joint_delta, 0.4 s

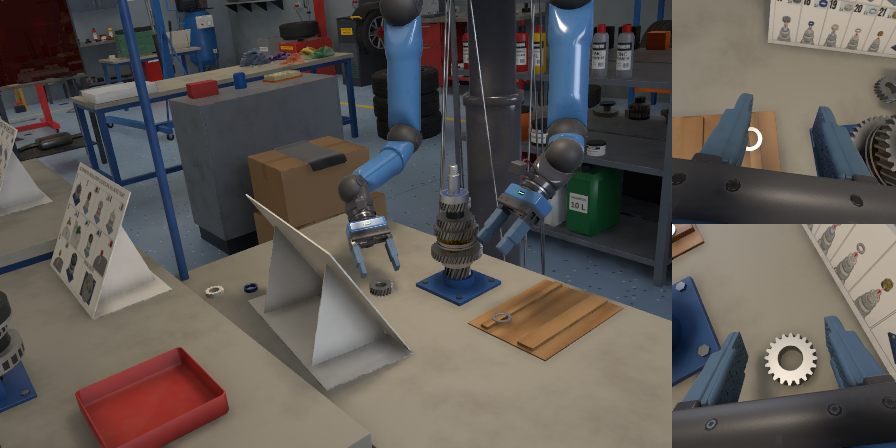R joints 11 0 89 41 -57 122, 566 -183 61, 63 44 -64, 57 -82 0, 71. L joints 0 13 92 37 -70 131, 628 86 169, 52 -57 -64, -74 -67 0, 55. Torso joints 707. Base. Camera 1784 224 695, -86 -35 -37, -34 93 -11

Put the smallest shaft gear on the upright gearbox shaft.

R498509446520535465500 L500500501500500501500 B500500500
